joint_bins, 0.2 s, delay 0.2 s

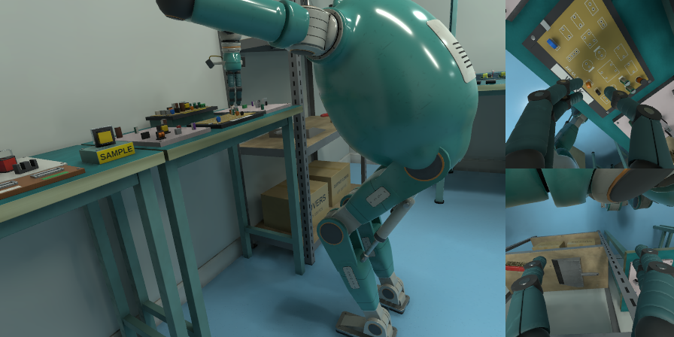R joints 53 110 40 135 -30 113 166, 220 -283 1036, 1 -1 -100, 0 100 -1, 126, tips 0 -75 146, 12 74 147, -12 74 147. L joints 127 93 -81 140 -79 82 35, 385 221 873, 12 -1 -99, 75 -66 10, 31, tips 0 30 146, 12 -18 147, -12 -18 147. Torso joints 330. Base. Camera -321 1001 949, 62 -73 -29, -78 -61 -12

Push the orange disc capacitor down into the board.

128 128 128 128 128 128 128 255 128 128 128 128 128 128 128 128 128 130 128 121 129 125 125 129 33 128 129 128 128 129 128 128 129 128 128 128 128 128
